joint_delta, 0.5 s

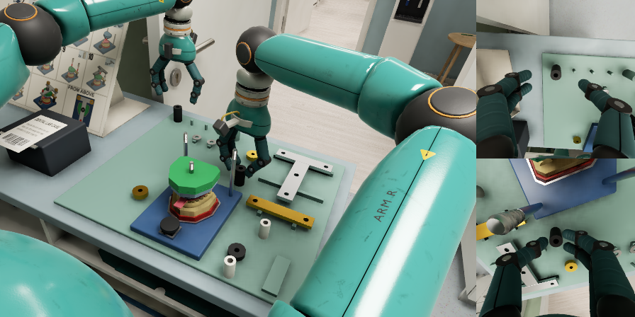R joints 136 49 -91 88 114 -84 -8, 525 -42 55, 0 3 -100, 27 96 3, 22, tips 0 -20 145, 12 19 147, -12 20 147. L joints 132 45 -92 42 -72 97 -65, 673 201 87, 1 3 -100, -1 -100 -3, 73, tips 0 45 145, 12 -45 147, -12 -46 147. Torso joints 372. Base. Camera 24 -224 467, 75 29 -60, 41 -91 8

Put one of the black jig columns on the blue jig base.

R494500499504495506502478t500505499i500493499m500495499 L500499500498500500499469t500487500i500516500m500521500 B500500500
